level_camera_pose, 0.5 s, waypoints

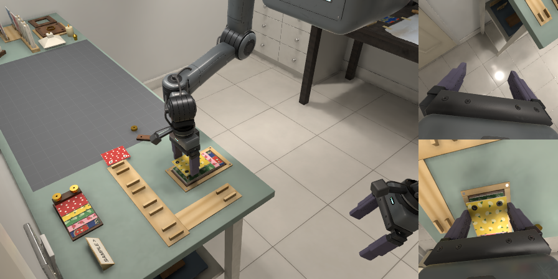R -90 776 812, -1 100 0, -61 0 79, 81. L 317 657 461, -48 88 4, 11 1 99, 94. Base. Camera 830, -1 64 77, 100 2 0
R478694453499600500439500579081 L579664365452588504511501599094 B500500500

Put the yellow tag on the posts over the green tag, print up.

R478696453500600500439500579073
